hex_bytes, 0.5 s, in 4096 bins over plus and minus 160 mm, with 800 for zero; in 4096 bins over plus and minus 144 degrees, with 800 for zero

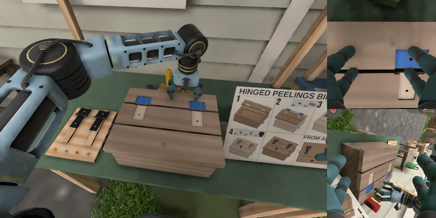R 315 261 100, -83 56 3, -56 -82 -12, 99, tips 19 -58 131, 19 58 131, -19 58 131, -19 -58 131. L 78 388 407, 3 99 15, 99 -1 -15, 73, tips 19 45 131, 19 -44 131, -19 -45 131, -19 44 131. Base. Head 8 49. Camera 581, 0 76 65, 100 0 0

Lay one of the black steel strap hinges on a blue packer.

8018028018008008001B58008008008008008008008008008008008007E62267CA7FE82580B57E800800800800800800800800800800800800800800800800800
